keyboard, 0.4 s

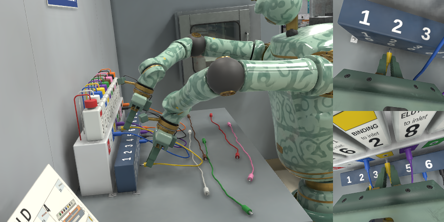R -171 361 1239, -50 86 -9, -4 9 100, 12. L -97 457 1121, -50 87 -1, -4 0 100, 12. Base. Camera 504, -2 25 97, 100 9 0

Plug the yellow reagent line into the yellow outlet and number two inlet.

R> a12 r1 s1 x12 L> a13 s1 e1 x12
